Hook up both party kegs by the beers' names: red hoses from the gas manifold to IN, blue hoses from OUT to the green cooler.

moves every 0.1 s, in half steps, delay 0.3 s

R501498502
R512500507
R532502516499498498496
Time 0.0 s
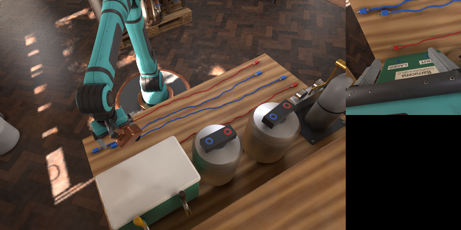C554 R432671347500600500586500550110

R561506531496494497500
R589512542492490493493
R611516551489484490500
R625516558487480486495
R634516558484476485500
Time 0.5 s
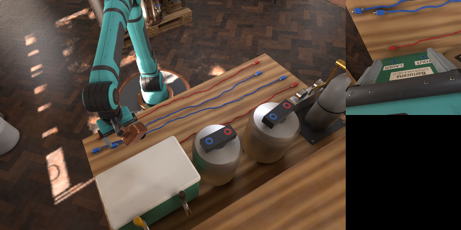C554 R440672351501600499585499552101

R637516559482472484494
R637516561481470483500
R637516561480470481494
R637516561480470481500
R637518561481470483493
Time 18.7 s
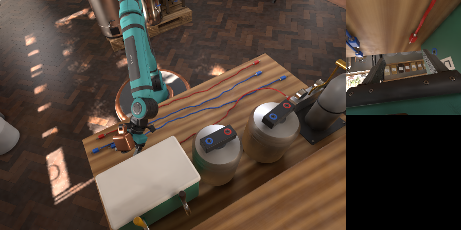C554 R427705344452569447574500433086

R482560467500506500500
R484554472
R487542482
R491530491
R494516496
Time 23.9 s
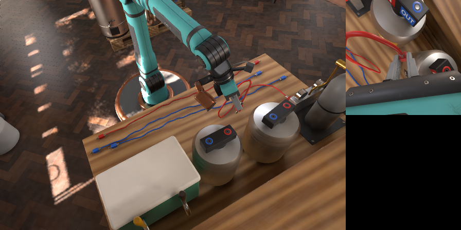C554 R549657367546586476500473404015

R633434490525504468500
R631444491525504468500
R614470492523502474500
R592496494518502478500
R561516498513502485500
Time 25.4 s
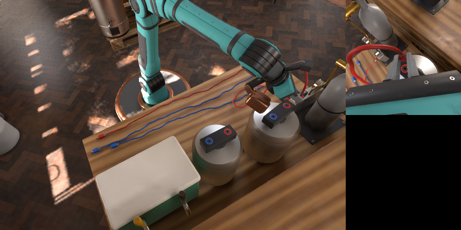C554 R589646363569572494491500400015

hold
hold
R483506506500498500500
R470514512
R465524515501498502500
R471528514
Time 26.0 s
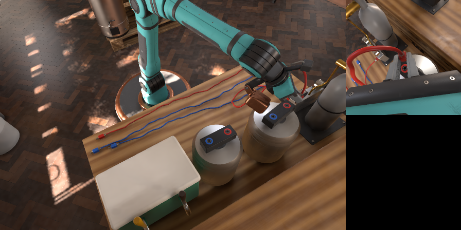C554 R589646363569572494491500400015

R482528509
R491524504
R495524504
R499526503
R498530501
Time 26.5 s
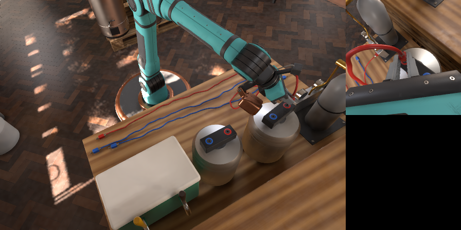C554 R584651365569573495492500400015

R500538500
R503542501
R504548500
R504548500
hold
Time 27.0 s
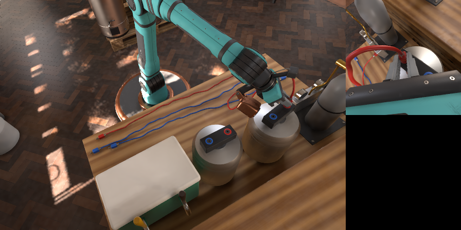C554 R584654366570571494492500400015

hold
hold
hold
R504544500
R504548500
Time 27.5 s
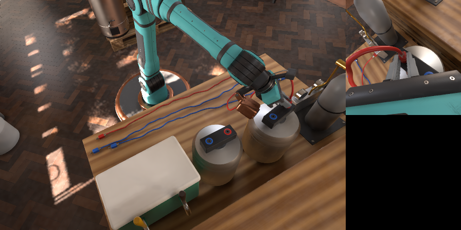C554 R583655366571570494492499400015

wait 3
R507552501
R507556501
hold
hold
R502500499500500500500
hold
hold
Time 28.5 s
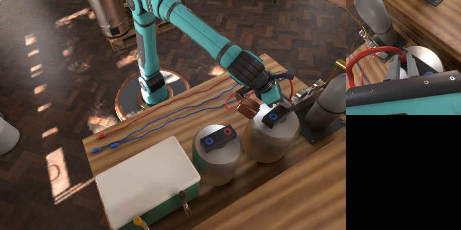C554 R583655366572569494492499400015

hold
hold
R501498502
R501496502
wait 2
R500494500500500500521
hold
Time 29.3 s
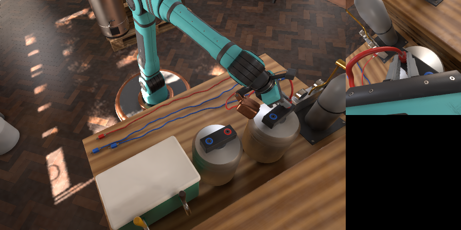C554 R584655366571570494492499400015

hold
hold
R490490502
R475478503498500501500
R445468506495500504500
R412464511494500510500
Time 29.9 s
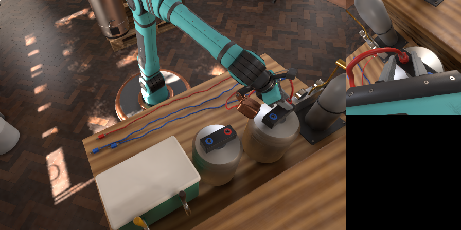C554 R584655365571570494492499400036

R383474516489500519500
R365490518484498527500
R354512519481498535500
R352530519480496541500
R352544519479496545500
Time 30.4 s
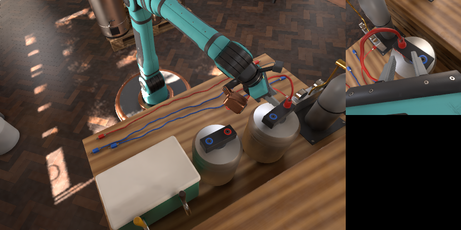C554 R566650367565575490493493400036

R354552519478496546500
R356558518478496548500
R355560516480496547500
R354558514483494548500
R353556512483494548500
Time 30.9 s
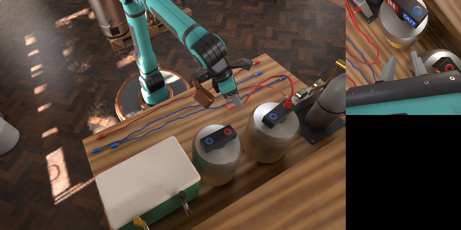C554 R540657370545587481499479402036

R354556510485494547500
R352554506486494544500
R351552504488494544500
R350548501490496545500
R351546498492496544497
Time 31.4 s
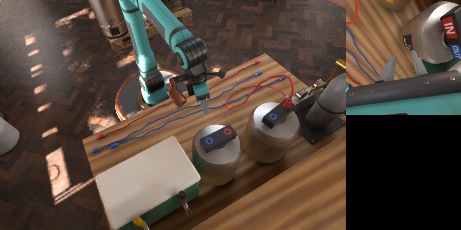C554 R508670372514594470513468406036

R351544498495496545500
R351544498496496546500
R350542501499498549500
R352540502500498551500
R355536503501500553500
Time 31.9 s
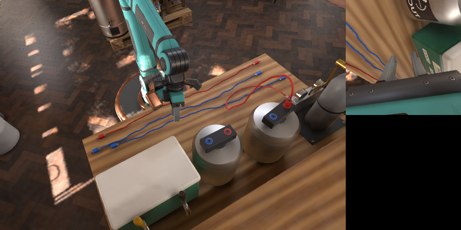C554 R481679372490593465524468408033

R360534504503500552500
R366530506503500552500
R370530506503502554500
R372532506505502553500
R375538502504502551500
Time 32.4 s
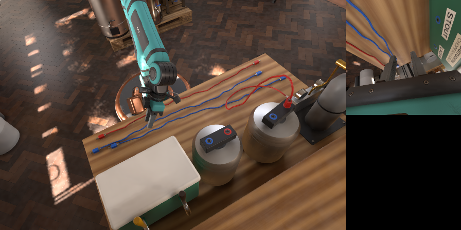C554 R449687372457583465535480409033

R377548497505502548500
R390556492504502540500
R412560487504502531500
R437552484501502521500
R460544486
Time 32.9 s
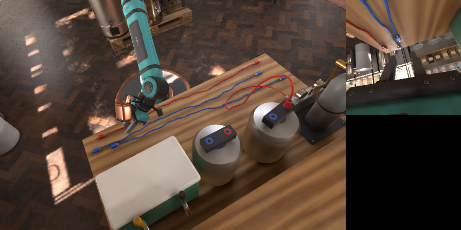C554 R426695372433567468538494408033

R476530491
hold
hold
hold
R500498500
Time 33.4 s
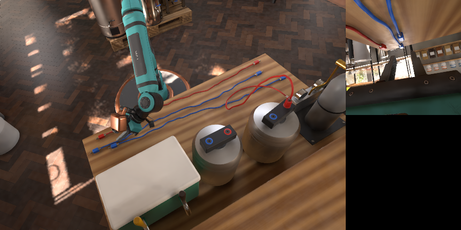C554 R415705369425559469538500407033

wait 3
R501496502
hold
hold
R487512495500500500495
R474528488500498500500
R463546482
R458554482502498499500
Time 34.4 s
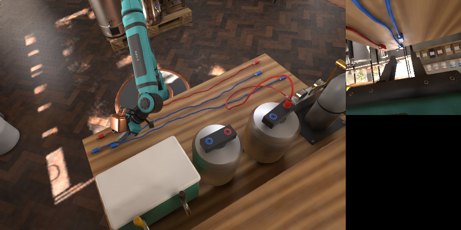C554 R414705369425558469538500407029

R467554487
R476548491
R490536494
R498524492
R501516493
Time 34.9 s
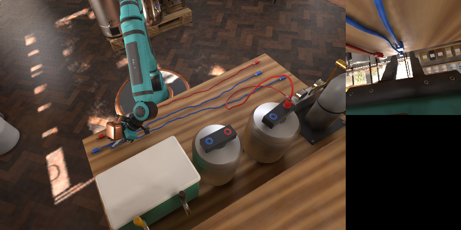C554 R408715365425559469539500408028

R502510495
R501506497
hold
hold
hold
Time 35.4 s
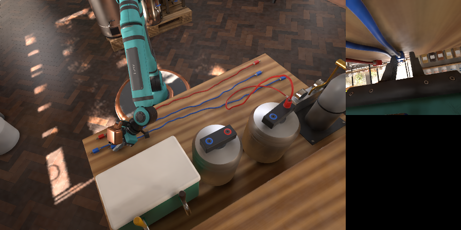C554 R407720363426559469539500408028

R501496502498500501471
hold
hold
R499498503500500500500
hold
hold
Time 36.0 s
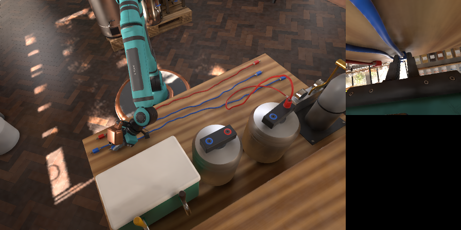C554 R407720363425559469539500408015

hold
R503478505501496497500
R503460507504492494500
R510450506507482488500
R517454503512474483500
R523466498512464479500
R528476493511460477500
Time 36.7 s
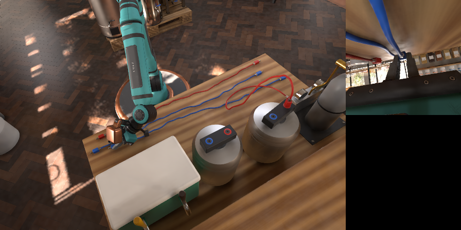C554 R408715364428561467542501409015

R530484493509456478500
R531490492509456478500
R535492490508454479500
R536492487506454480500
R539490488505452482500
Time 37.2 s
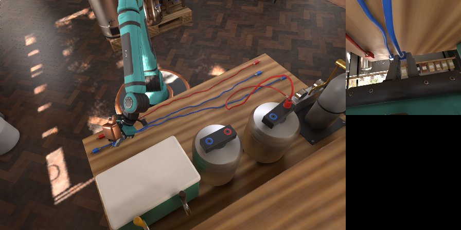C554 R413711363449574456565500424015

R539490488503452483500
R541488489502452486500
R543488488502450486500
R546488489500450487500
R548488488500450487500
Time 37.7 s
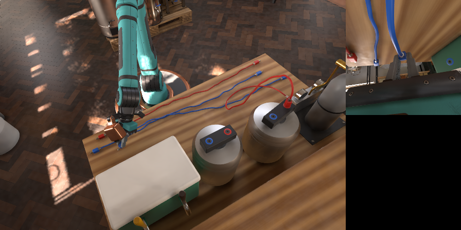C554 R420710360472581448584494446015

R550488489498450490500
R553490490496450491500
R557492490491450491500
R559494490488450493500
R564498490484452494500
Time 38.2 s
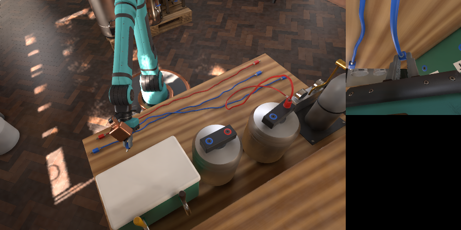C554 R431708358501582443597487482015

R566502489480452496500
R568506490476454496500
R571510491472456498500
R573512490471460499500
R572514488469464499500
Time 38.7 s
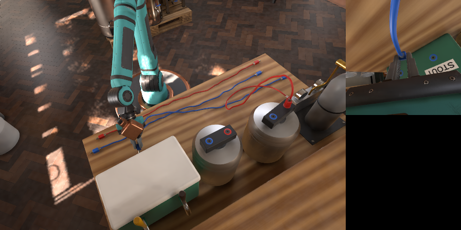C554 R443708355524575439597483517015

R564512485471468500500
R557510484476474500500
R544506481481482502500
R533502482487488502500
R521500488
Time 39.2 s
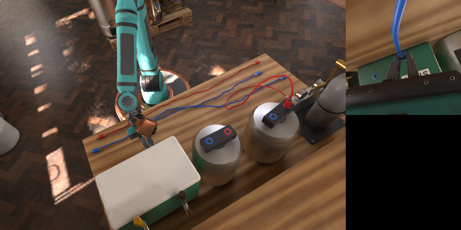C554 R457712352540562433590489543015

hold
hold
hold
R496484491
R495472480499500498500
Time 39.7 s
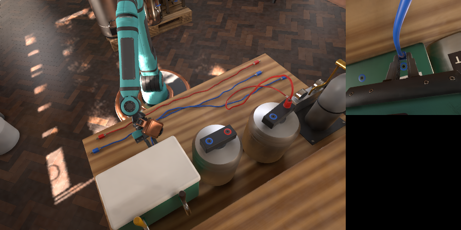C554 R462712350543559432587492548015

R495466471
R501470469
R504478471
R509488476
R510494480
R512498479
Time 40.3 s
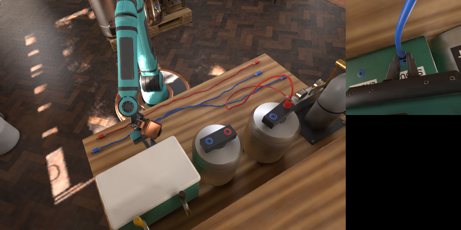C554 R461708346543559432587491548015

R514498478
R515500475
R519500471
R519500471
R518500469
